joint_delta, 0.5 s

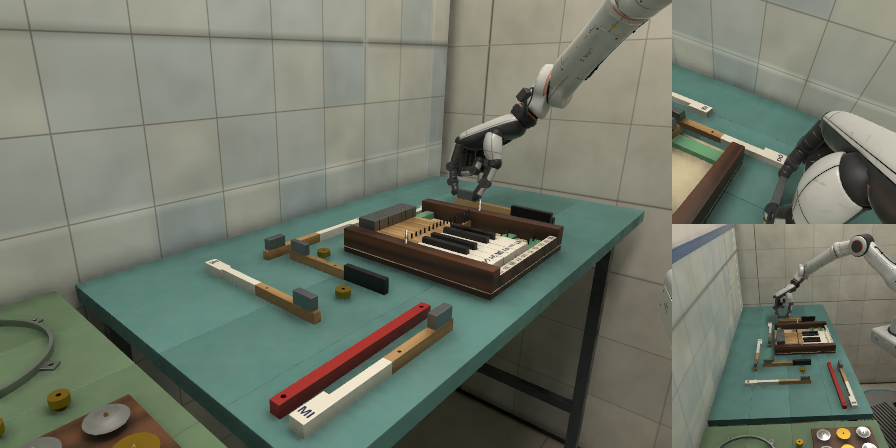R joints 64 47 75 34 62 -84, 513 -530 67, 12 32 -94, 94 -33 1, 19, tips 21 39 177, 22 96 178, 9 62 97, -14 57 87, -30 57 78. Torso joints 486. Base. Camera 341 605 350, 39 -86 -31, -91 -41 -1

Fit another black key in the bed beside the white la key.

R410356628491446619485t501506499i501494499m500501496r499503496l500501497
